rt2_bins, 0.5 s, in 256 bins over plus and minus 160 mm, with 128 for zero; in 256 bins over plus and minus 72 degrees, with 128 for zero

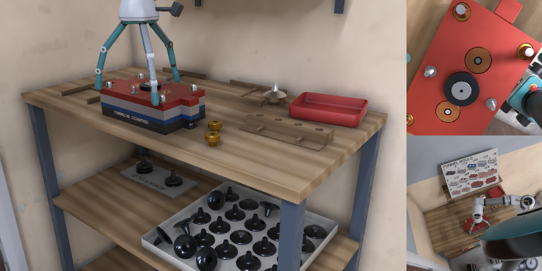R 474 11 68, -2 0 -100, -99 -13 2, 175, tips 0 -105 194, 91 52 194, -90 52 194. Base. Camera 12 -693 311, 62 68 -39, 74 -68 -2

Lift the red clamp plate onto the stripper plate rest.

0 127 128 128 128 128 128 0 128 136 133 122 124 133 136 123 133 128 128 128
